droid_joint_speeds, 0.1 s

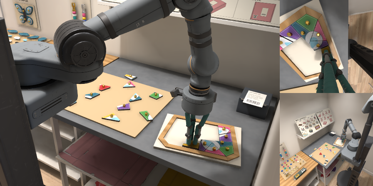R joints 78 -42 60 105 -4 18 17, 386 -363 40, 0 0 -100, -84 -55 0, 11. Torso joints 859. Base. Camera -350 -589 666, 74 45 -50, 52 -85 1

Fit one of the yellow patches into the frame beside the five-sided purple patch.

[0.01, 0.01, 0.02, -0.02, 0.00, -0.01, -0.02, 1.00, 0.000, 0.000, 0.000, 0.00]
